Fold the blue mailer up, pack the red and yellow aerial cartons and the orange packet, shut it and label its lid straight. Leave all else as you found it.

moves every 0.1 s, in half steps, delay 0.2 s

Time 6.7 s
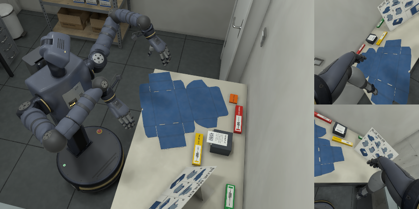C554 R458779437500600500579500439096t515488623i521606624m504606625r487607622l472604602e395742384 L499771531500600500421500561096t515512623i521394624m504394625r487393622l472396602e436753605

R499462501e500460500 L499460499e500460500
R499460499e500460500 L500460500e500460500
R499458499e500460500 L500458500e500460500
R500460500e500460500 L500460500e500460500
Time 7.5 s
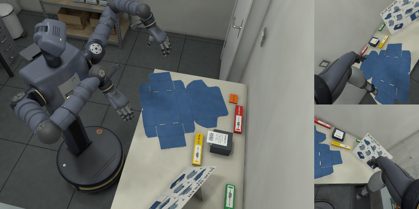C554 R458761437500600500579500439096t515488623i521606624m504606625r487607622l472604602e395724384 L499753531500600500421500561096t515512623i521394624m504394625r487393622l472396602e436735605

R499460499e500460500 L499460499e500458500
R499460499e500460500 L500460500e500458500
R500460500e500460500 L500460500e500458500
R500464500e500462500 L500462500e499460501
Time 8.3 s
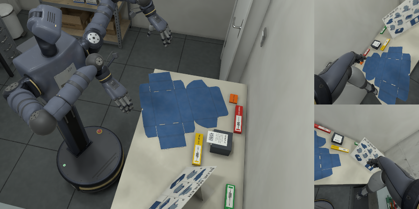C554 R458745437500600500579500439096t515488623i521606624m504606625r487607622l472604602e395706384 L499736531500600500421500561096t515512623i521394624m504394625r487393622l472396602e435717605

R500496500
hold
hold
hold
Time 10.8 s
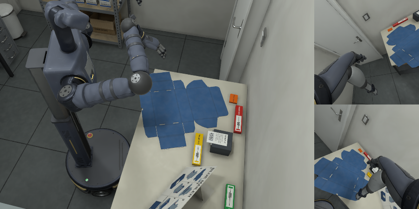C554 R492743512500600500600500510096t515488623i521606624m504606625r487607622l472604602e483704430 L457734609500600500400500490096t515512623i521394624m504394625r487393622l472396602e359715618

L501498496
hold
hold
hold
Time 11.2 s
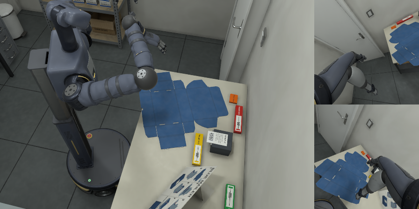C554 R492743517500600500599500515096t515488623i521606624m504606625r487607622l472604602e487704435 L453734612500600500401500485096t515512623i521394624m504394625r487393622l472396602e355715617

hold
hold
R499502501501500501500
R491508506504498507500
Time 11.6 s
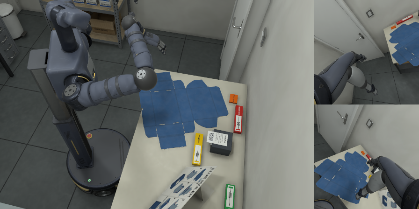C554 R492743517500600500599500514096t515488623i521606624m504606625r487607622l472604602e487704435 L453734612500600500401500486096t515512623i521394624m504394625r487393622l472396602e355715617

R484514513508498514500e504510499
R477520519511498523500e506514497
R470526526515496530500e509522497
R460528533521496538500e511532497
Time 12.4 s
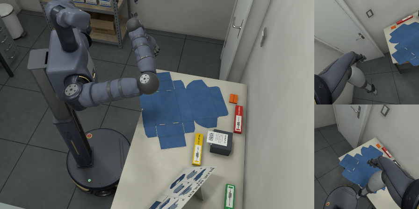C554 R480750526467593517593530520096t515488623i521606624m504606625r487607622l472604602e489712434 L453734612500600500401500486096t515512623i521394624m504394625r487393622l472396602e355715617

R434478553537512578500e510556493
R443458553540518587500e509562492
R460438553540522595500e507568490
R484422549540528601500e506578492
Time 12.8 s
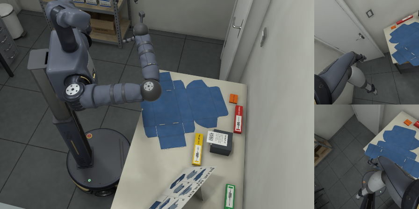C554 R464748538428557539569567528096t515488623i521606624m504606625r487607622l472604602e492723433 L453734612500600500401500486096t515512623i521394624m504394625r487393622l472396602e355715617

R516412543537534607500e502578490
R550412535532538614500e496582487
R585416524531538621500e492586489
R612424511529538625500e487584490
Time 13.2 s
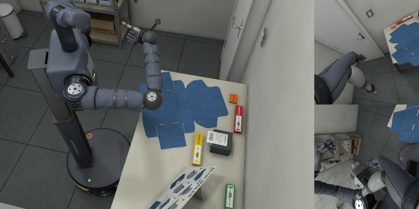C554 R459729550423483562515589543096t515488623i521606624m504606625r487607622l472604602e493738431 L453734612500600500401500486096t515512623i521394624m504394625r487393622l472396602e355715617

R633448496524538628500e483586491
R649478484519536632500e479584493
R660520475516534635500e475582494
R659566468512532633500
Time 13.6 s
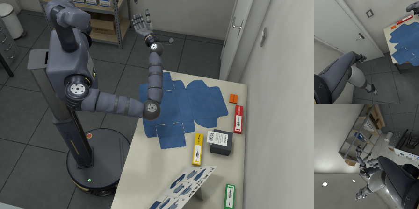C554 R484711553489426566456563564096t515488623i521606624m504606625r487607622l472604602e490755430 L453734612500600500401500486096t515512623i521394624m504394625r487393622l472396602e355715617

R645612465507528633500
R619650462502524632500e460578494
R587676460498522627500e458574494
R553692460493518624500e455568494
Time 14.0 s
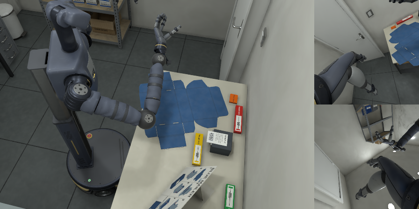C554 R521725546571453553440500580096t515488623i521606624m504606625r487607622l472604602e484772428 L453734612500600500401500486096t515512623i521394624m504394625r487393622l472396602e355715617

R527698457490518619500e456560492
R514702445483520609500e461550491
R507698432476518599500e465538487
R495684424475516589500e471528484
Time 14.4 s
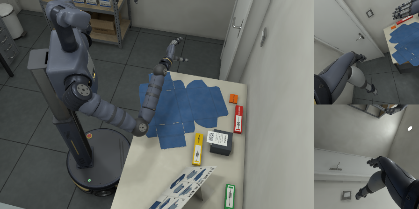C554 R535768537585534541473461588096t515488623i521606624m504606625r487607622l472604602e475787426 L453734612500600500401500486096t515512623i521394624m504394625r487393622l472396602e355715617

R478664420475512580500e476522484
R463642425476508573500e478520486
R456616429481506566500e480516488
R463596430482504556500e486510488
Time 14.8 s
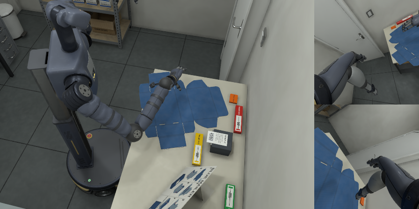C554 R534807523552582523506469595096t515488623i521606624m504606625r487607622l472604602e468794423 L453734612500600500401500486096t515512623i521394624m504394625r487393622l472396602e355715617

R480576433484502541500e495502489
R502552442484502524500e502496490
R513534454487502513500
R515522466491502506500
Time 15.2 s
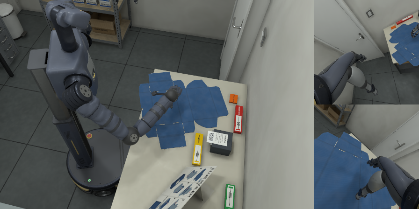C554 R524833505507600507519491598096t515488623i521606624m504606625r487607622l472604602e465796420 L453734612500600500401500486096t515512623i521394624m504394625r487393622l472396602e355715617

R509514477
R504506487497500500500
hold
hold
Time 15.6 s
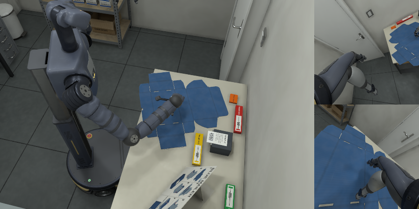C554 R526839497500600501521499598096t515488623i521606624m504606625r487607622l472604602e466795418 L453734612500600500401500486096t515512623i521394624m504394625r487393622l472396602e355715617

hold
hold
L504504501
L513512502501502501500
L524524502506502503500
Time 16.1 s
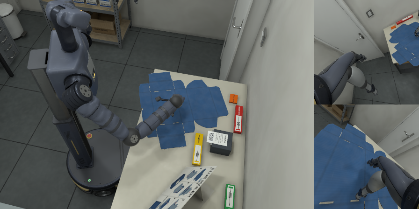C554 R526839496500600500521500598096t515488623i521606624m504606625r487607622l472604602e466795418 L453734612500600500401500486096t515512623i521394624m504394625r487393622l472396602e355715617

L535536505508504503500
L545548503508506503500
L554562501510508504500
L558574497510510504500
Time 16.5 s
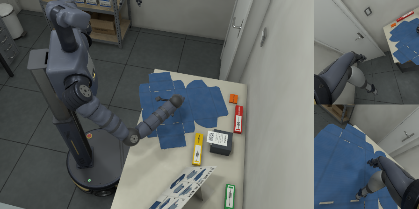C554 R526839496500600500521500598096t515488623i521606624m504606625r487607622l472604602e466795418 L459740613498600504401499488096t515512623i521394624m504394625r487393622l472396602e359715620

L564586491511512503500
L567598483513514502500
L565608475511514500500
L561614468509514497500
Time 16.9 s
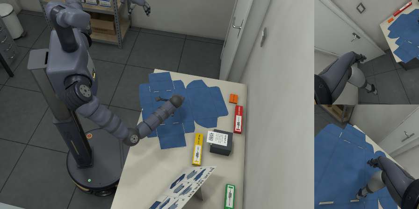C554 R526839496500600500521500598096t515488623i521606624m504606625r487607622l472604602e466795418 L470755612496599511400496495096t515512623i521394624m504394625r487393622l472396602e372721626

L554616461507514493500
L547614457507512490500
L540612452504512487500e540576498
L532610447503512486500e527586493
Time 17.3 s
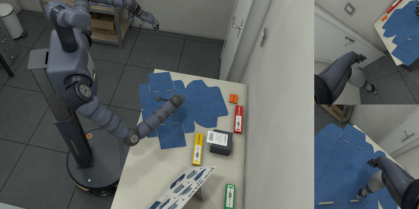C554 R526839496500600500521500598096t515488623i521606624m504606625r487607622l472604602e466795418 L485782605499598519400498506096t515512623i521394624m504394625r487393622l472396602e386735630

L522608439500510483500e517590486
L512602432499510482500e506590480
L501596424496510482500e496590473
L490588418495510480500e485588467
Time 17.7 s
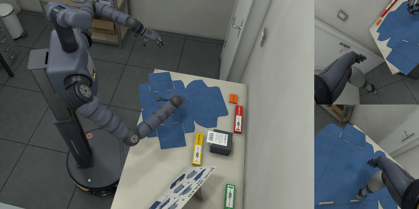C554 R526839496500600500521500598096t515488623i521606624m504606625r487607622l472604602e466795418 L492806593511597519401509514096t515512623i521394624m504394625r487393622l472396602e393754629

L480580416493510482500e475586463
R500500500 L473572415492508483500e468580459
L469560416490508481500e461574454
L463550419489508483500e455564451
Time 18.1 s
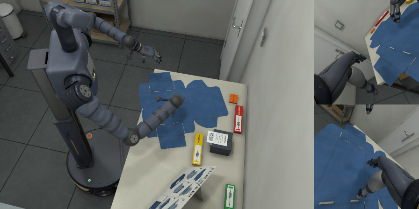C554 R526839496500600500521500598096t515488623i521606624m504606625r487607622l472604602e466795418 L490825575526596514405523520096t515512623i521394624m504394625r487393622l472396602e390773622

L459540423490506484500e451556450
L459530429492504486500e451548450
L458524434492502489500e450540451
L461518440493502490500e453532454
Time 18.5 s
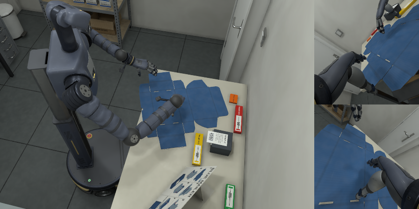C554 R526839496500600500521500598096t515488623i521606624m504606625r487607622l472604602e466795418 L482835557538592505409536523096t515512623i521394624m504394625r487393622l472396602e381787612

L464512449493502490500
L468508456494502491500
L474504464494502494500
L478502471496500496500e475508477
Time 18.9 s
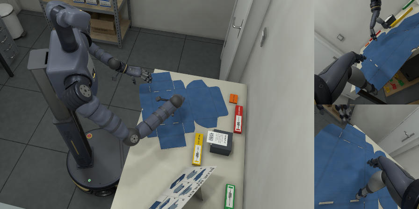C554 R526839496500600500521500598096t515488623i521606624m504606625r487607622l472604602e466795418 L474839544545589499413544522096t515512623i521394624m504394625r487393622l472396602e370795601

L483502480497500497500
L490502487
L494500494499500499500
hold
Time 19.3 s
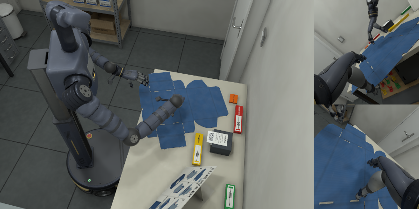C554 R526839496500600500521500598096t515488623i521606624m504606625r487607622l472604602e466795418 L470839538548588497414547521096t515512623i521394624m504394625r487393622l472396602e364797595

hold
hold
hold
Li498500500m500512501r500507501l500501500
Li496500500m500543488r500533498l502518507
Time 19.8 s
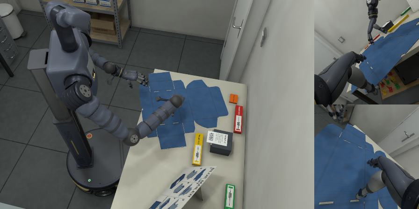C554 R526839496500600500521500598096t515488623i521606624m504606625r487607622l472604602e466795418 L469839538548588496415548521096t515512623i521394624m504394625r487393622l472396602e363797594

Li495500500m501558464r502561474l505549500
Lm502542455r502553453l507562474
Li498500500m502518467r504528453l505542452
Lr502506474l503514463
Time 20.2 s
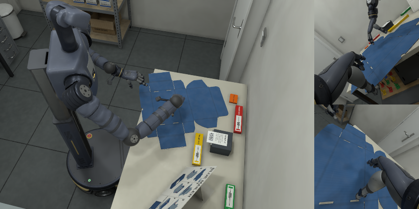C554 R526839496500600500521500598096t515488623i521606624m504606625r487607622l472604602e466795418 L470839538548588496415548521080t515512623i517394624m504439611r486433616l474420609e363797594

Lm500502493r500501492l500498483
Lm500500496r500500495l500498494
Rm500499500
Ri498500500m500488501r500494501l500499501
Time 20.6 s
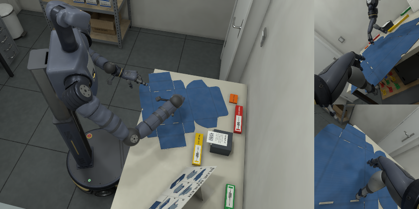C554 R526839496500600500521500598096t515488623i521606624m504606625r487607622l472604602e466795418 L470839538548588496415548521072t515512623i515394624m506457576r490460570l478461562e363797594

Ri496500500m500457488r500467498l502482507
Ri495500500m501443464r502439474l505451500
Rm502458455r502447453l507438474
Ri498500500m502482467r504472453l505458452
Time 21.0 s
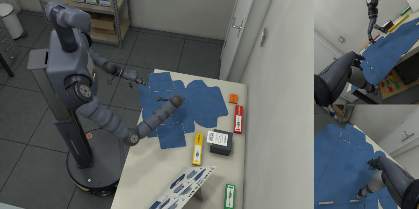C554 R526839496500600500521500598093t515488623i519606624m504587624r487594623l472599605e466795418 L470839538548588496415548521072t515512623i515394624m506457575r490460566l478460559e363797594

Rm501496487r501494475l503486463
Rm500498493l500502483
Rm500500495r500500498l500501495
R500502500t500507501i500493501m500500497r500500495l501501497 L500502500t500493502i500507502
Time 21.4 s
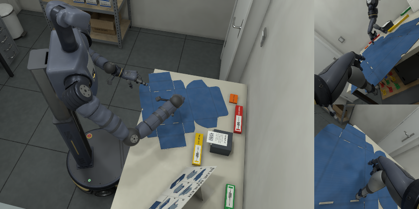C554 R526839496500600500521500598072t515488623i515605624m506544579r490540571l478538564e466795418 L470839538548588496415548521072t515512623i515394624m506457575r490460566l478460559e363797594

R500506500t500512502i500489502l501500498 L500506500t500488502i500511502
R499510499t500513501i500488501 L500508500t500489501i500512501
R499510499t500511497i500487493 L500508500t500490499i500511495
R500510500t500510491i500489489 L500508500t500492494i500510490
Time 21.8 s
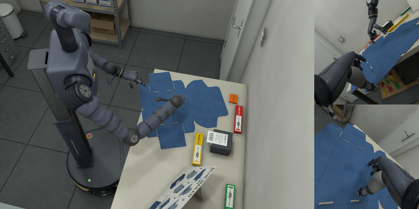C554 R526840496500600500521500598061t515495624i515598625m506544574r490540567l479539560e466795419 L470840538548588496415548521062t515506625i515402626m506457575r490460566l478460559e363797594

R499510501t500512484i500488484 L500508500t500490488i501512483
R499510501t501509485i500497492 L500508500t501489484i501509487
R500510500t500504492i500497494 L500508500t500495491i500503493
R499512499t499502499i500499500 L499508499t500496495i499499500
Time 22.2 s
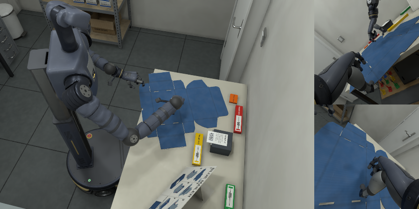C554 R526842496500600500521500598033t516513612i515579611m506544575r490540566l479539560e465796419 L470842538548588496415548521036t516490616i516421611m506457575r490460566l478460559e362798593

R497512500t500509499i501490498m500500497r500501498l500500498 L499510499t499494498i500504499m500500498r500499499l501500499
R499510501t500503499i500498499m500500499r500501500l500500499 L500510500t500499498i500501499m500500499r500499500l501500500
R500510500t501509498i501492497m500500498r500501498l500500498 L500508500t500497500i501504498r500500499
R500510500t500496499i500504499m500500502r500500501l500500501 L500508500t501501499i500499500m500500501r499500500
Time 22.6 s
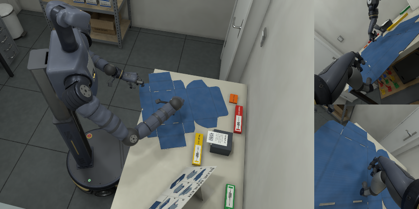C554 R526845496500600500521500598024t516520608i516573609m506544573r490540565l479539559e465796419 L470844538548588496415548521027t516483608i516424608m506456574r490460566l479460559e362799592

R499510501 L500508500t500500499r499500500
R497510500 L500508500r500500501
R499510499 L500510500
R500512500 L499508499
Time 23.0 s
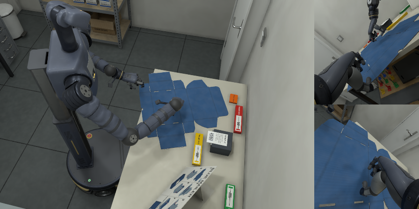C554 R525847496500600500521500598027t516518607i516576607m506544574r490540566l479539559e464797420 L470846538548588496415548521028t516483607i516424607m506456574r490460566l479460559e361799591

R500516500
R500524500 L500500500
R500536500
R500546500
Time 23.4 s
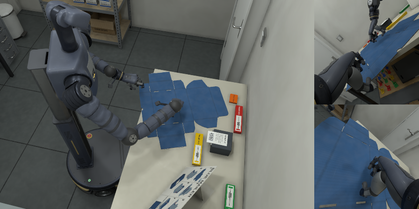C554 R525850496500600500521500598028t516517607i516577607m506544575r490540566l479539559e464798420 L470847538548588496415548521028t516483607i516424607m506456574r490460567l479460559e361800590

R500550500
R499542499
R497532497
R497532508
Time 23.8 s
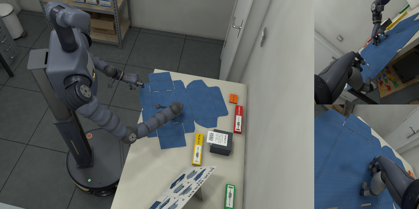C554 R526857496501600500521499598028t516517606i516577607m506544575r490540566l479539559e463799423 L469847538548588496415548521028t516483607i516424607m506456574r490460567l479460559e361799590

R497532528
R494532548t500499501
R491532556t501498501i499500502 L504502504
R489532544t502498501i499501502
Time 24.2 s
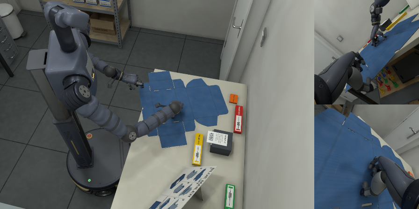C554 R526858499502600500521500598027t515518606i516577607m506544575r490540566l479539559e463799425 L469847537548587497415548521028t516483607i516424607m506456574r490460567l479460559e361800590

R491532514t503498501
R493532498i499503502
Rt504498501
R494532494i499503502
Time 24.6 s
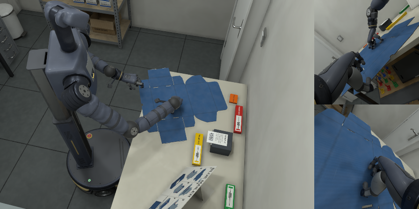C554 R525858507502600500521500598027t514517606i516575607m506544575r490540566l479539559e465799431 L469847538548587496415548521028t516483607i516424607m506456574r490460567l479460559e361799590

Rt504498501
R494532494t505498501i499504502
Rt505497501
L506502500
Ri499504503 L508502500
Rt506497501
Ri499505503 L507502502
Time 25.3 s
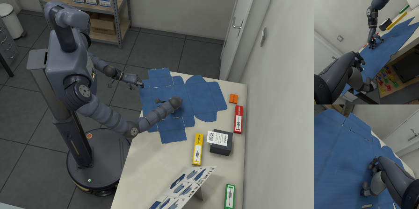C554 R525858507502600500520499598027t514518606i516576607m506544575r490540566l479539559e464799431 L469847538548587497415548521028t516483607i516424607m506456574r490460567l479460559e361800590

Rt506496501
Ri498505503
Rt507496501
Ri498506503 L508518500
R493536493 L517546500
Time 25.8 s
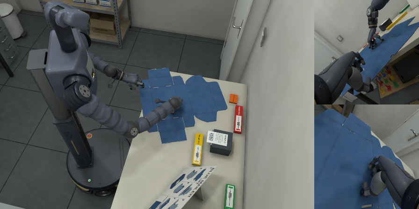C554 R526858507502600501520499598027t515518606i517576607m506544575r490540566l479539559e464799431 L470847538548587497415548521028t516483607i516424607m506456574r490460567l479460559e361800590

Rt507496501 L524558502500498500500
R492538494499502504500 L530552502r500500499e515526466
Ri498506503 L534536503501498501500e526520486
Rt508496501 L538516505e537512506
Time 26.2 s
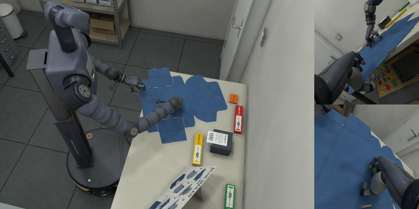C554 R526857507502600501520499598027t515518606i516576607m506544575r490540566l479539559e465799431 L472854538548587497415548520028t516483607i516424607m506456574r490460567l479460559e362803585

Ri498507503 L537492501500498506500
Rt508495501 L530472491500498511500
L526462472500500514500
L526460452500500517500
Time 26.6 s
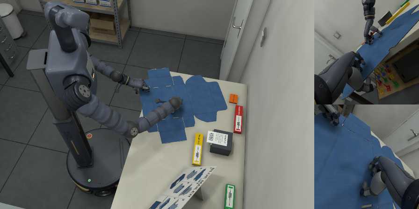C554 R526857507502600501520499598028t515517606i516576607m506544575r490540566l479539559e465799431 L479858538547588498414547519028t516483607i516424607m506456574r490460566l479460559e370806585

Rt508495501 L532460438500500523500t500499499
Ri498507503 L542458431501500527500
L556460446502500531500t501498498
L565462470501500535500t501497497
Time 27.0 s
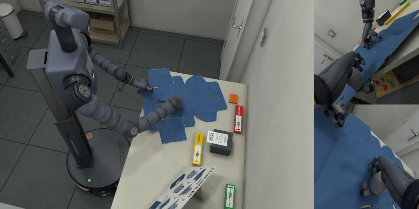C554 R526857507502600500520499598028t516517607i516576607m506544575r490540566l479539559e465799431 L483851530536593498408535519030t515485608i516424607m506456574r490460566l479461559e383808588

R492540494 L576472493501500535500t501497497
Ri498507503 L588486510501500533500
L587502518500500523500t500498498
Ri498507503 L577518522
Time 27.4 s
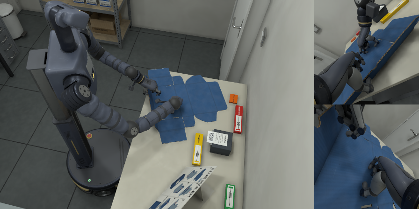C554 R526857507502600501520499598028t516517607i516577607m506544575r490540566l479539559e465799431 L494844523512599500403512519029t516484607i516424607m506456574r490460566l479461559e407810583

Rt507495501 L560532525500498497500e525492500
L542540526500498489500
Rt506495501 L529546524497500483500t498500499
L525556526500500480500t496499499
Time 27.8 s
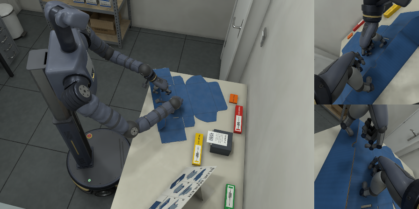C554 R526857507502600501520499598028t516517607i516577608m506544575r490540566l479539559e465798431 L508847526504600500402504519027t518482606i516424607m506456574r490460566l479460559e420808581

L524556524502498484500t494500499
Rt504495501i499503502 L524558524t493500499
R518512505500500503500t500502500i500496500m500500499 L516510502498500507500t492501500
Rt499507499i501490499m500500497r500500497l500500498 Lt492502500
